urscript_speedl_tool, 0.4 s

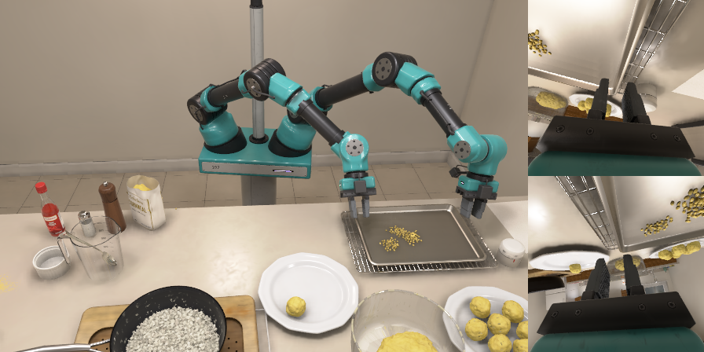R 271 827 962, 7 76 -65, 100 -5 5, 24. L 596 832 968, -11 93 -35, 99 14 5, 24. Camera 926, 0 58 81, 100 1 0

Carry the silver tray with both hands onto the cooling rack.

speedl(in_tool([-0.051, -0.052, -0.172, 0.00, 0.00, 0.00]), a=5) # right
rq_move(190) # right
speedl(in_tool([0.038, -0.086, -0.165, 0.00, 0.00, 0.00]), a=5) # left
rq_move(190) # left
